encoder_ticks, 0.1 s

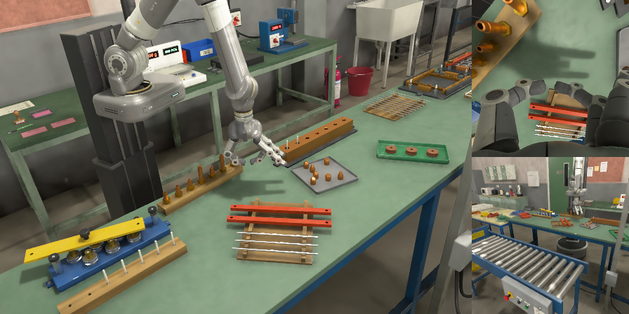R joints -20 37 -6 127 9 19 -38, 459 98 109, 0 0 -100, 82 57 0, 13, tips 0 -20 158, 30 122 159, 0 17 160, -30 122 159. Torso joints 932. Base. Camera 1134 -834 801, -53 68 -50, 82 57 -9
1825,2472,1976,3492,2152,2263,1616,13,0,-20,158,30,122,159,0,17,160,-30,122,159,932,0,0,2048

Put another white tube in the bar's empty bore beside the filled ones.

1911,2461,1982,3523,2157,2240,1539,13,0,-19,158,30,126,156,0,17,160,-30,126,156,930,0,0,2048
